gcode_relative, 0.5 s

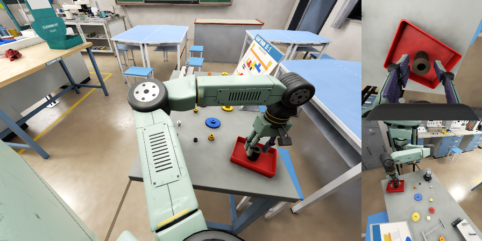R 654 -16 61, 0 0 -100, 56 -83 0, 53. Base. Camera 226 45 493, 63 40 -67, 54 -84 0

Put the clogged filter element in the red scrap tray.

G91 G1 X-17.5 Y1.5 Z94.9 A0.0 B-0.2 C0.0 S114.4
